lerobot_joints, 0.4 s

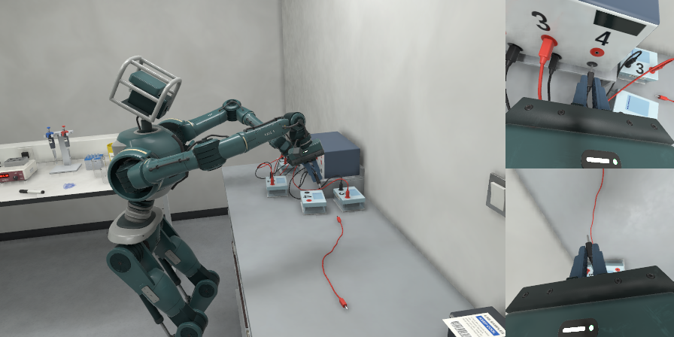R joints 109 17 -98 54 95 -82 -56, 656 -138 245, 34 2 -94, -94 -4 -34, 11. L joints 110 41 -123 92 57 -54 -98, 644 270 123, 69 17 -71, 24 -97 0, 11. Torso joints 369. Base. Camera 625 -1452 765, -13 93 -34, 99 12 -6
{"right_j1.pos": 108.8, "right_j2.pos": 17.4, "right_j3.pos": -97.7, "right_j4.pos": 54.2, "right_j5.pos": 94.6, "right_j6.pos": -82.1, "right_j7.pos": -55.6, "right_grip.pos": 10, "left_j1.pos": 109.9, "left_j2.pos": 40.7, "left_j3.pos": -123.3, "left_j4.pos": 92.1, "left_j5.pos": 56.8, "left_j6.pos": -53.8, "left_j7.pos": -97.6, "left_grip.pos": 10, "t1.pos": 368.6, "forward.pos": 0.0, "left.pos": 0.0, "turn_left.pos": 0.0}

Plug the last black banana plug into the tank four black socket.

{"right_j1.pos": 108.8, "right_j2.pos": 17.4, "right_j3.pos": -97.7, "right_j4.pos": 54.2, "right_j5.pos": 94.6, "right_j6.pos": -82.1, "right_j7.pos": -55.6, "right_grip.pos": 0, "left_j1.pos": 109.1, "left_j2.pos": 40.3, "left_j3.pos": -123.2, "left_j4.pos": 90.8, "left_j5.pos": 56.7, "left_j6.pos": -53.1, "left_j7.pos": -97.9, "left_grip.pos": 0, "t1.pos": 368.6, "forward.pos": 0.0, "left.pos": -0.3, "turn_left.pos": 0.0}
